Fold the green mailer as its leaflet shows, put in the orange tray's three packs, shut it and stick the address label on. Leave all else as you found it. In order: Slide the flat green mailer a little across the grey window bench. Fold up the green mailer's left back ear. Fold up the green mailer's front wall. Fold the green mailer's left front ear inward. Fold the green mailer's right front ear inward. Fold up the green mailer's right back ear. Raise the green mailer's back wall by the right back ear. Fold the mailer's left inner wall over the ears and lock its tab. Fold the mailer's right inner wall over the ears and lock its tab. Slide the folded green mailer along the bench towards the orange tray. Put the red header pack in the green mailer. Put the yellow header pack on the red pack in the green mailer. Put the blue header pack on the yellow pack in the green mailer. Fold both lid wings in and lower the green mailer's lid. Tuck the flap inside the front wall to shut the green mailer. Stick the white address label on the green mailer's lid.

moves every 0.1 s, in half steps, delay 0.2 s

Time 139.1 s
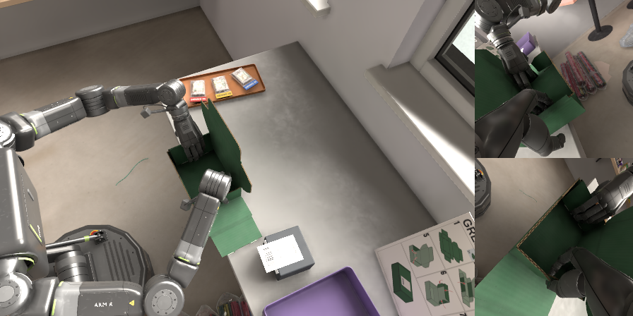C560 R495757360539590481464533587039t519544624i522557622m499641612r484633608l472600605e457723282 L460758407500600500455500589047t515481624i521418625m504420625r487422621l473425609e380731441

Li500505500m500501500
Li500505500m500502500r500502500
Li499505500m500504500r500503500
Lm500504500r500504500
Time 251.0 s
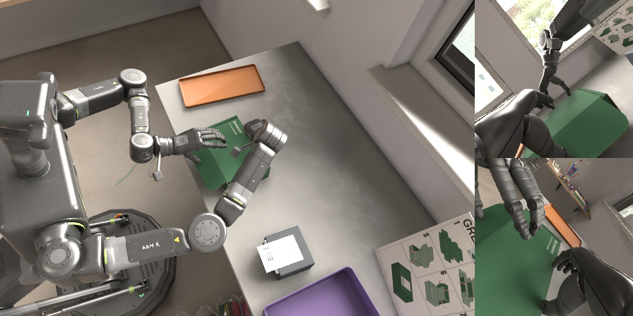C560 R518742404513599507461499592065t513506624i520586625m504586625r487588622l473589609e484706316 L482740394560579516424562480096t515510623i521395624m504394625r488393621l472395602e412730456

L501536502502500492500t501503499e487518501
R502530496498500501500i502503500 L501536502502500492500
Rt503501500 L501534502502500492500t500501499
L502516503t500497500
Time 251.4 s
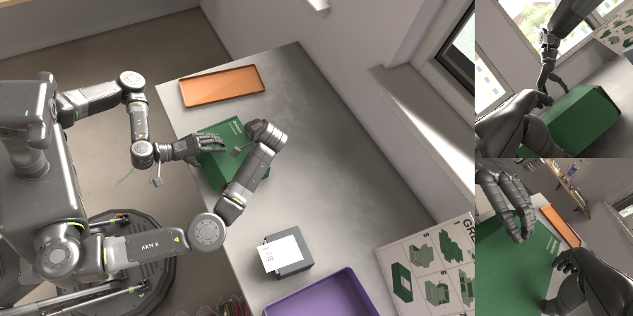C560 R518742404513599507461498592065t514506624i520586626m504586625r487588622l473589609e483706317 L481747394564575517428567481096t516515622i521395624m504394625r488393621l472395602e409733457

Rt503501500 Lt501496501
L503500501t501495501
Ri501503500 Lt498494502
Rt504500501 L503498501t498494502
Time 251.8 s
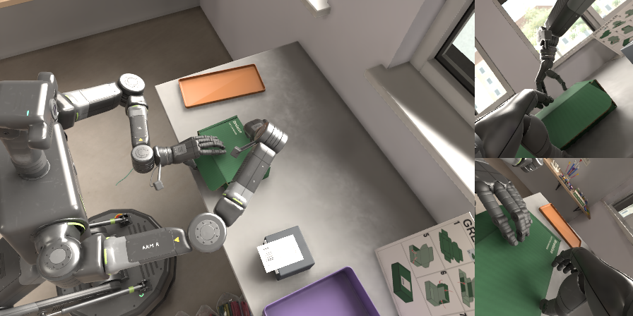C560 R519742404513599507461498592065t514507624i521587625m504586625r487588622l473589609e484706316 L481750394567573518430569481096t518515621i521395624m504394625r488393621l472395602e408736457

hold
Lt499495501
Lt501496501
Lt502497500
Lt503498500
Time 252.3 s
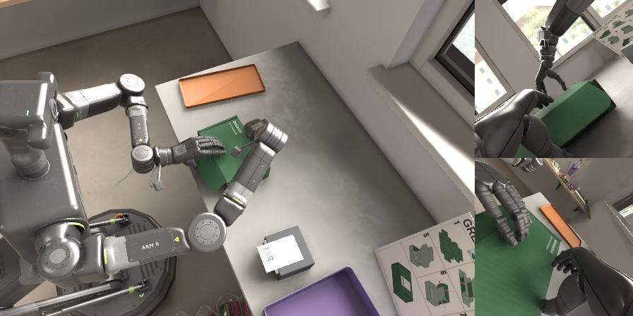C560 R519742404513599507461499592065t514507625i521586625m504586625r487588622l473589609e484706317 L481750394567573518430569481096t517510623i521395624m504394625r488393621l472395602e408736456

Ri501504500
Rt504500500
Lt500499501
Lt499499501
hold
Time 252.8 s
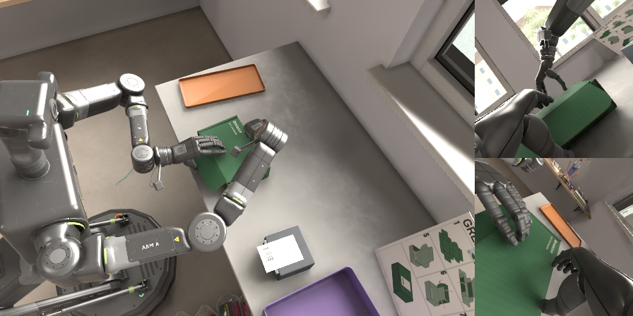C560 R519742404513599507461499592065t515507625i521586625m504586625r487588622l473589609e484706317 L481750394567572518430569482096t519509622i521395624m504394625r488393621l472395602e408736457

Lt499497501
hold
Rt505500501i501504501 Lt498497501
hold
Lt498497500
hold
Rt505499500
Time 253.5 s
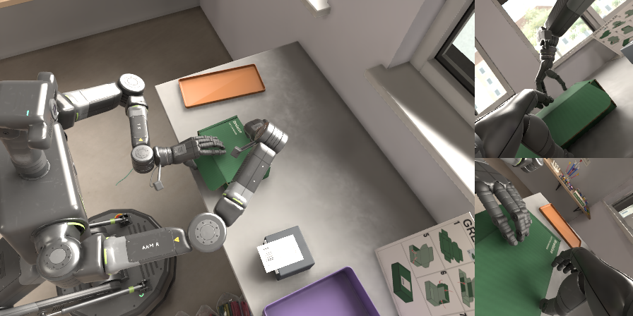C560 R519742404513599507461498592064t515507625i521587626m504586625r487588622l473589609e484706317 L481750394567572518430569482096t517511623i521395624m504394625r488393621l472395602e408736456

Ri501505499
Lt499498501
hold
Lt499498501
Rt505499500
hold
Lt498497501
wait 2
Lt499496500
Rt505498501 Lt499497500
Lt499497500
Rt506498501
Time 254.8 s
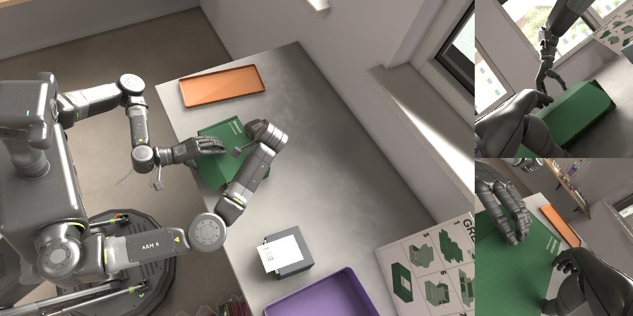C560 R519742404513599507461499592065t515507624i521587625m504586625r487588622l473589609e484706317 L481750394567572518430569481096t516510623i521395624m504394625r488393621l472395602e408736456

hold
Lt498499500
hold
Ri500504500
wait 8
Ri501504501
Lt498499500
hold
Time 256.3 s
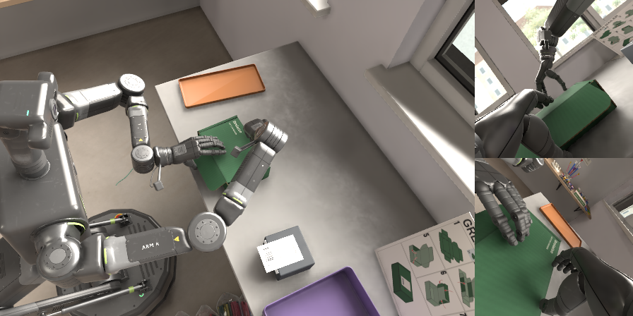C560 R519742404513599507460499592065t515507625i521587625m504586625r487588622l473589609e483706317 L481750394567572518430569481096t516509622i521395624m504394625r488393621l472395602e408736456

Rt506497500
hold
Ri500505499
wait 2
Rt506498500
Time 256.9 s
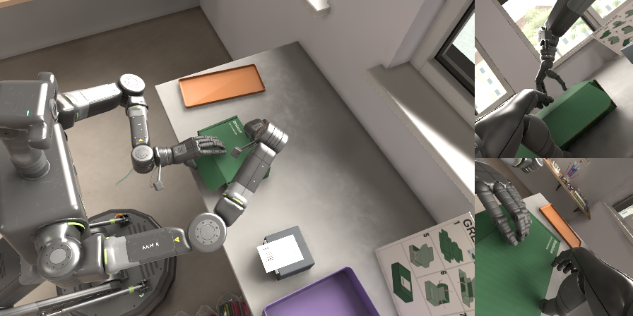C560 R519742404513599508460498592065t515507624i521587626m504586625r487588622l473589609e484706317 L481750394567572518430569481096t515509622i521395624m504394625r488393621l472395602e408736456

hold
hold
Ri501503500
hold
hold
hold
Ri501502500
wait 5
Rt507499500i500501500
Rt507499501 Lt499499501
L507494505
R500528496 L514488508
R499528494i501501501 L518482511
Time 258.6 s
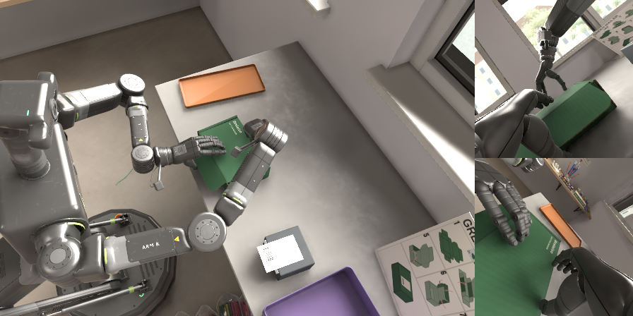C560 R519742404513599507460499592066t515506624i521588625m504586625r487588622l473589609e484706317 L481750394567572518430569481096t515510622i521395624m504394625r488393621l472395602e408736456

L519480510500498500500t499495501
R496530493t509500500 L519478510
R494530494i503500500 L521476509499500503500
L519476510499500505500
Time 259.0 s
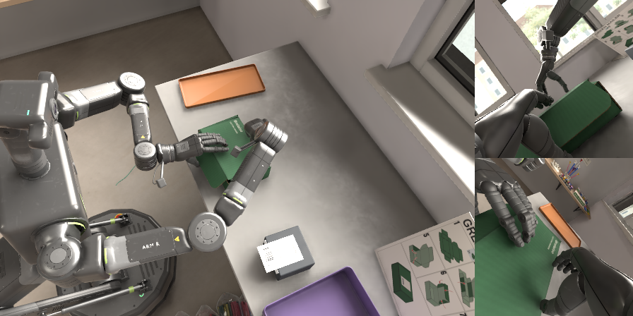C560 R519742404514599507461499592066t513507625i520588626m504586625r487588622l473589609e484706317 L484747395566573518430569481096t515511622i521395624m504394625r488393621l472395602e408735457

L518476508498500508500e512474505
R496532493t510500501 L517476506498500508500
Ri503500501 L517472506499500510500
L512480505498498508500
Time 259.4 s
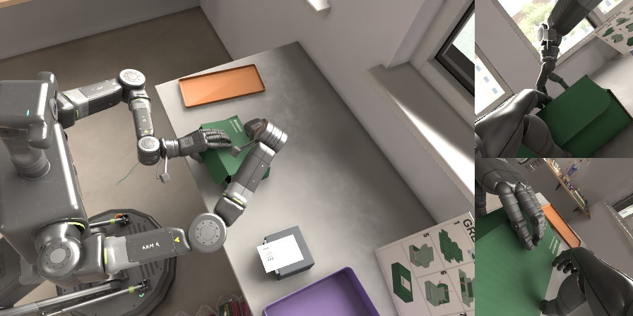C560 R519741404514599508461498592066t514506624i520588625m504586625r487588622l473589609e484706316 L487743396563576517427565480096t515510622i521395624m504394625r488393621l472395602e410731457

hold
Rt511500500i504499500
L503496501500500500500
Lt501498501
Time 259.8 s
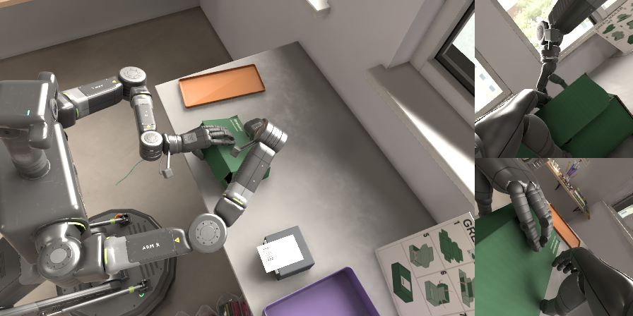C560 R519741404514599508461498592066t514506624i520588625m504586625r487588622l473589609e484706316 L488741397559579516424562479096t515510622i521395624m504394625r488393621l472395602e412728457

R493534492t512501500
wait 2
Ri504498501
hold
Rt513501501
Ri505497501
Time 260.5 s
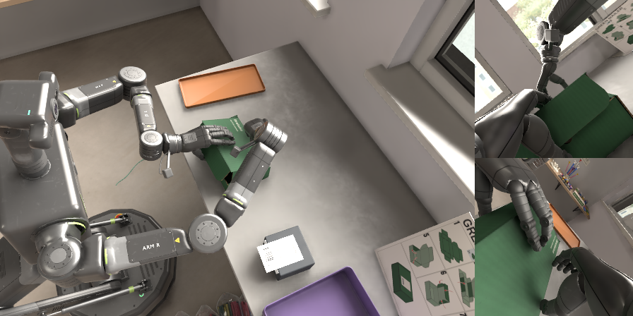C560 R519741404514599508461498592066t514506624i520588625m504586625r487588622l473589609e484706316 L488740397559579516424561479096t515511622i521395624m504394625r488393621l472395602e412728457

hold
Rt513501500
Rt513501500i504497500
Lt501497500
hold
Rt514501500
Ri504496500 Lt500498501
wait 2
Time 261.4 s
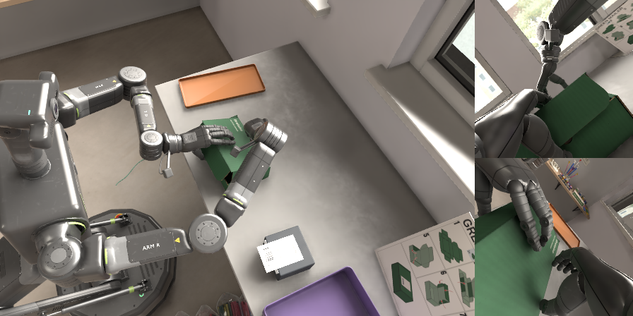C560 R519741404514599508461498592066t514506624i521588625m504586625r487588622l473589609e484706316 L488740397559579516424561479096t515511622i521395624m504394625r488393621l472395602e412728457

Rt514502500
hold
hold
Ri504495501
hold
Rt514503501
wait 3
Ri503495500 Lt500497500
hold
Ri503494500 Lt500498500
hold
Ri503494501
hold
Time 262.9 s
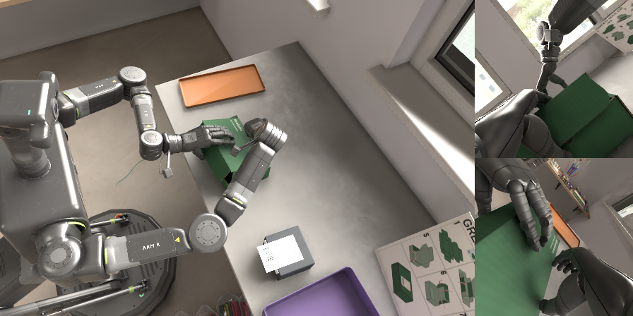C560 R519741404514599508461499592066t514506625i521587625m504586625r487588622l473589609e484706316 L488740397559579516424561479096t516509622i521395624m504394625r488393621l472395602e412728457

Rt513504500
hold
hold
hold
Rt513504500
hold
Ri503493500
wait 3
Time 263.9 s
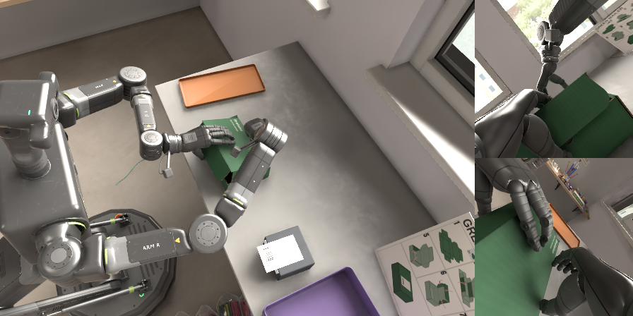C560 R519741404514599508461498592066t514506624i521587625m504586625r487588622l473589609e484706316 L488740397559579516424561479096t516509622i521395624m504394625r488393621l472395602e412728457

hold
Rt513505500
hold
Rt512505500
hold
hold
Rt512506500i503492500
hold
hold
Ri502492500
Rt512506501
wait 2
R493534492t512507501i503491501
hold
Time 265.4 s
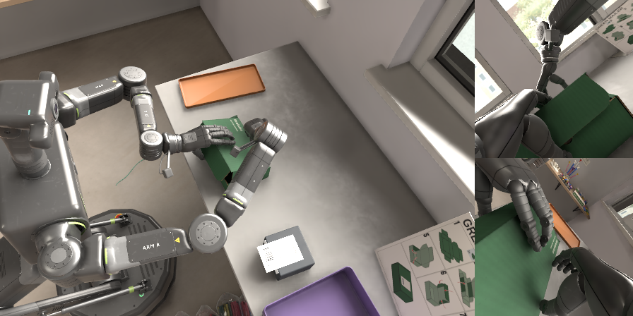C560 R519741404514599508461498592066t514506624i521587625m504586625r487588622l473589609e484706316 L488740397559579516424561479096t516509622i521395624m504394625r488393621l472395602e412728457

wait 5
Rt512508500
hold
hold
Ri503491500
hold
Rt512508500
hold
R493534492496500505500 L503494501
R493532492495500507500 L503486501499502503500
R493532492493500508500 L504478500499502505500
R493532492493498508500t512509500 L505476501499500505500
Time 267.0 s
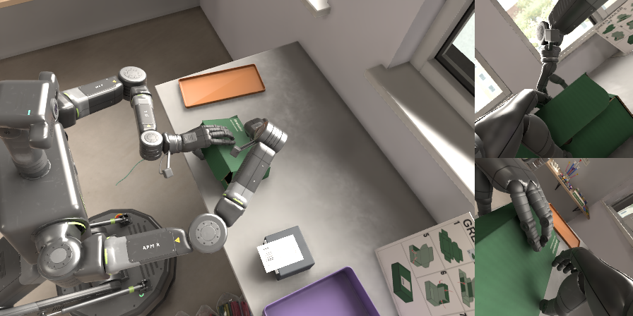C560 R519741404514599508461498592066t514506624i521588625m504586625r487588622l473589609e484706316 L488740397559579516424561479096t516509622i521395624m504394625r488393621l472395602e412728457

R493530492493498508500i503490500 L508478502499500505500
R492530493493500508500 L512480505499500505500
R492528493493500508500 L516482507497500506500t499498500
R492528493495498507500 L518486508498500508500
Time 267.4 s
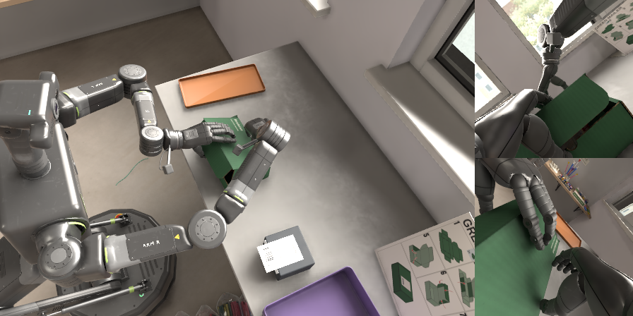C560 R519741404510599506461499592065t514507624i521588625m504586625r487588622l473589609e483705318 L489737397556581515421558479096t516510622i521395624m504394625r488393621l472395602e413725458

R494526494495498507500 L521492509498500508500e505482501
R494526494493498508500 L520498507496500509500
L516500507498500508500
Rt510508500
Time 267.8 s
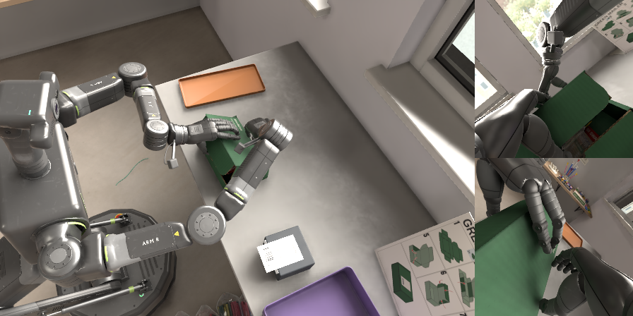C560 R519741404507600504461499592065t515507624i521587625m504586625r487588622l473589609e483704321 L492734399552585514418553479096t515509622i521395624m504394625r488393621l472395602e414722458

hold
Rt508507500i502493500
R499498498500500500500 L499498498
hold
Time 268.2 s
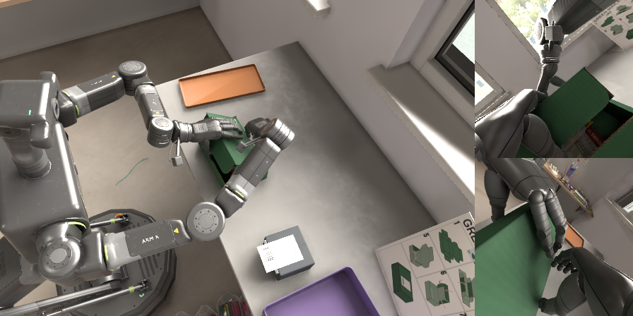C560 R519741404504600503461499592063t517508624i522585625m504586625r487588622l473589609e482704322 L494735400548587513416550478096t515509622i521395624m504394625r488393621l472395602e414721458

Rt505504500i500498501
Rt502501500i500504500
Rt501500500i499505500
Rt499499500i499506500 Lt501500501
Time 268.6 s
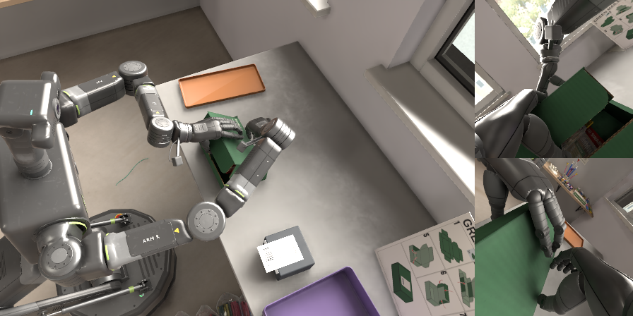C560 R520741404505600503461499592056t521512625i524580625m504586625r487588622l473589609e482704323 L494735400548587513416550478096t515508622i521395624m504394625r488393621l472395602e414721458

Rt499498500i498505500
Rt498497500i498504500
R496506498t498496500i499503500
R495520499499500503500t498496500i499503500 L502500499t501498500
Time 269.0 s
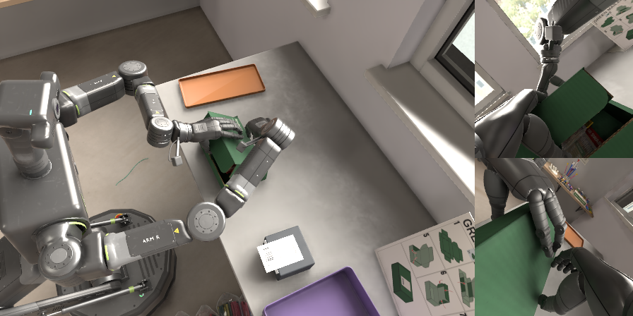C560 R519741404505600503461499592059t519511625i522585626m504586625r487588622l473589609e482704322 L494735400549586513416550478096t515510622i521395624m504394625r488393621l472395602e414721458

R494530497498500504500t498496500i500502500 L504500500
R494530497t499497500
Rt501497500i502501500
Rt502498500i504500500
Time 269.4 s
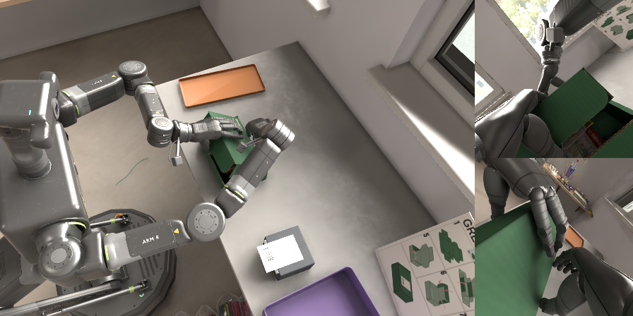C560 R519742404504600503461498592064t514508624i518588625m504586625r487588622l473589609e482705323 L494734400549586513416550478096t516510622i521395624m504394625r488393621l472395602e414721458

Ri505499500
Rt503499500
Ri506498500
R494518494i504498500 Lt499499500
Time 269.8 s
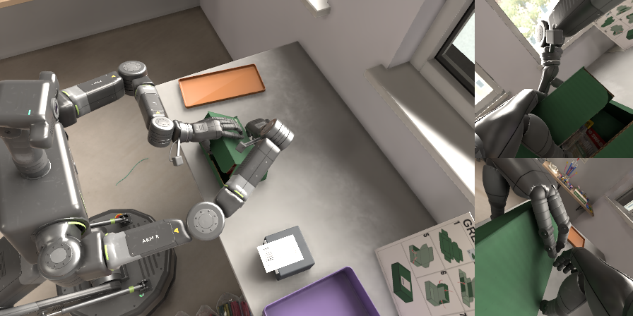C560 R519743404504600502462500592067t513506624i518589625m504587625r487588622l473589609e482705323 L494735400549586513416550478096t516509622i521395624m504394625r488393621l472395602e414721457

Rt503500501i505497501
Lt498499500
Ri505496501
Rt503500500
Ri506496501
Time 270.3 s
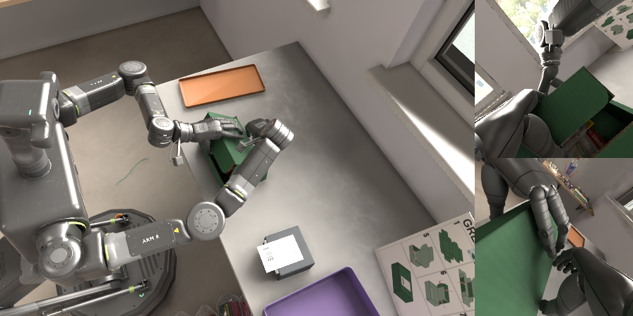C560 R519743404504600502462500593067t514506624i519589625m504587625r487588622l473589609e482705323 L494735400548587513416550478096t517509622i521395624m504394625r488393621l472395602e415721457

Rt503501500i506495501 Lt498499500
hold
Rt503501501 Lt497499500
Ri505494500
hold
